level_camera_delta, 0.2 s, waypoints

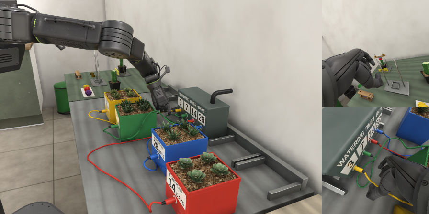R 29 423 1004, 22 83 52, 32 44 -84, 32, tips 13 11 91, 12 74 90, 5 36 62, -8 34 55, -18 33 50. L -536 229 1446, 58 78 24, -40 53 -75, 14, tips 14 -20 91, 14 -58 91, 5 -37 63, -8 -34 56, -18 -32 50. Base. Camera 1300, 0 38 92, 100 -1 0

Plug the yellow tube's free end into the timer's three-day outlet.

R490410500501491505497t500500500i501494502m500500499r500500499l500500499 L501500501500501500501t500501500i500499500m500500499r500500500l499500500 B500500500
